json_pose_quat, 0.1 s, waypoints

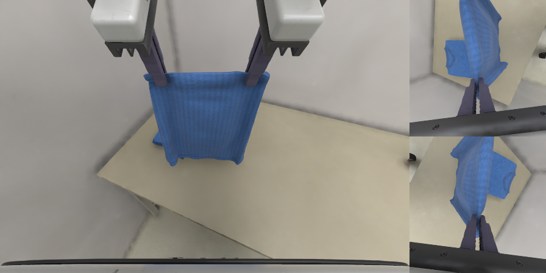R 456 -100 1201, 38 0 -93, 93 -1 38, 8. L 455 95 1200, 37 0 -93, -93 0 -37, 7. Base. Head 0 50. Camera 147 0 1369, 64 0 -77, 0 -100 0
{"right": {"position": [0.456, -0.100, 1.201], "rotation": [0.136, 0.696, 0.692, 0.136], "gripper": 0.008}, "left": {"position": [0.455, 0.095, 1.200], "rotation": [0.136, -0.695, 0.693, -0.134], "gripper": 0.007}, "base": [0.000, 0.000, 0.000], "head": [0.001, 0.874]}

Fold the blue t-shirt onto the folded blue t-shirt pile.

{"right": {"position": [0.472, -0.092, 1.201], "rotation": [0.137, 0.695, 0.693, 0.138], "gripper": 0.004}, "left": {"position": [0.477, 0.102, 1.200], "rotation": [0.135, -0.690, 0.699, -0.135], "gripper": 0.006}, "head": [-0.004, 0.872]}
